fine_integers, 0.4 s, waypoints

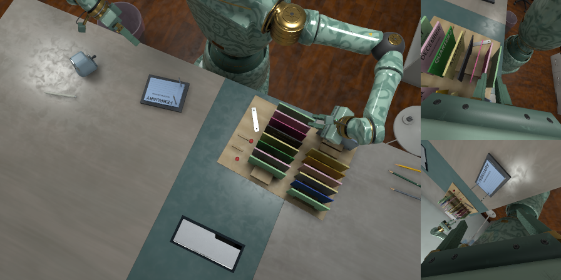R 415 -189 985, -12 62 -77, -28 -77 -58, 110. L 280 484 912, -4 -64 -77, -98 -13 16, 19. Base. Camera 765 429 1991, -20 -17 -96, -59 81 -2
41497,-18889,98538,-24538,3025,2787,11000,27976,48361,91192,19474,-16094,5394,1896,0,0,0

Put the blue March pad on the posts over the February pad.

41486,-18882,98553,-24547,3026,2783,11000,24709,54672,89031,19450,-17461,6568,1896,5,3,-1
